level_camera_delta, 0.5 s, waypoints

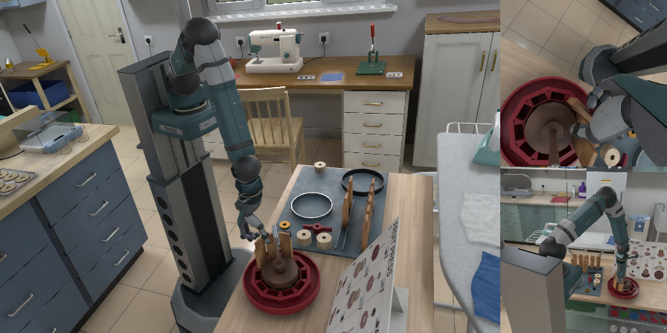R -65 760 810, 49 80 -35, -65 60 46, 17, tips 15 36 125, 22 67 93, 4 70 99. Base. Camera 1699, -7 53 85, 99 14 0

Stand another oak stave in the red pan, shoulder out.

R546460515500493500499t500500500i500500500m500500500 B500500500
